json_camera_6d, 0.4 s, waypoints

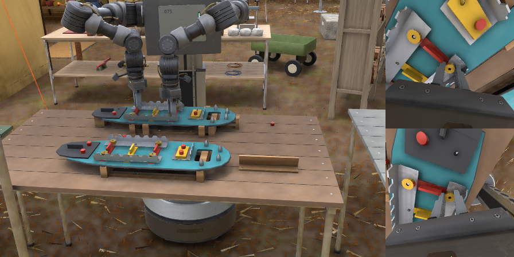R -241 -105 1867, 3 91 41, -40 -36 84, 21. L -85 -62 1760, 3 91 41, 40 36 -84, 22. Base. Camera 734, -3 -91 -41
{"right": {"position": [-0.241, -0.105, 1.867], "rotation": [-0.915, 0.188, -0.357, -0.402, -0.364, 0.840], "gripper": 0.021}, "left": {"position": [-0.085, -0.062, 1.760], "rotation": [0.914, -0.189, 0.359, 0.404, 0.363, -0.839], "gripper": 0.022}, "base": [0.000, 0.000, 0.000]}

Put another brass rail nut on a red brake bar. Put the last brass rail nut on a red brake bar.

{"right": {"position": [-0.241, -0.103, 1.867], "rotation": [-0.825, -0.209, 0.525, 0.565, -0.354, 0.746], "gripper": 0.000}, "left": {"position": [-0.085, -0.060, 1.760], "rotation": [0.826, 0.205, -0.525, -0.562, 0.355, -0.747], "gripper": 0.000}, "base": [0.000, 0.000, 0.000]}
